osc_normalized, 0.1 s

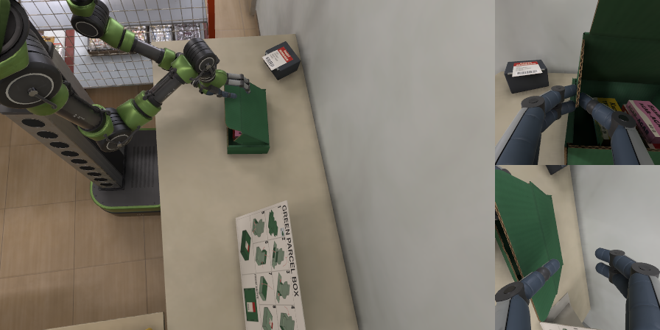R 537 -9 1078, 77 -1 -64, 64 -1 77, 50, tips 0 -34 145, 12 33 147, -12 33 147. L 540 110 911, 98 -2 -17, -2 -100 -2, 0, tips 0 7 145, 12 -8 146, -12 -9 143. Base. Camera 446 -613 2103, 10 31 -95, 100 -5 8

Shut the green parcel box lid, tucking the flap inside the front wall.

[0.000, 0.000, 0.000, 0.000, 0.000, 0.000, 0.21, 0.000, 0.000, 0.000, 0.000, 0.000, 0.000, 0.000, 0.000, 0.000, 0.000, 0.000, 0.000, 0.000, 0.000, 0.000, 1.00, 0.000, 0.000, 0.000, 0.000, 0.000, 0.000, 0.000, 0.000, 0.000, 0.000, 0.000, 0.000]
